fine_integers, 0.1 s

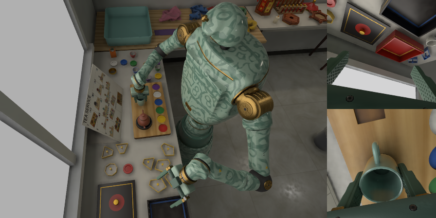R 330 -269 64, 0 -1 -100, -96 29 0, 57. L 466 331 270, 64 0 -77, -1 100 0, 110. Base. Camera 559 407 1095, -28 -45 -85, -89 46 4
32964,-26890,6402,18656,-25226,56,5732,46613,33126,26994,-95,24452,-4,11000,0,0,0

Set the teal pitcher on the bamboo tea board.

32989,-26886,6465,18652,-25232,59,4749,46622,33152,26977,-96,24452,-5,11000,1,2,0
